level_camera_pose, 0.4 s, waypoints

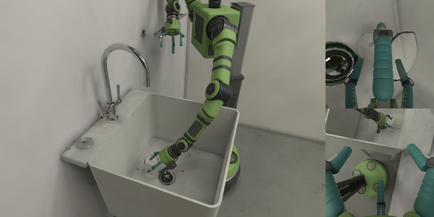R 43 380 1117, -4 73 -68, -93 -27 -24, 102. L -59 868 753, -65 75 6, -75 -66 7, 81. Camera 1465, -1 56 83, 100 1 0
R511595529496573432407473476102 L485717438435575506425434507081

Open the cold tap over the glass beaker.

L486717438435576506425435507102
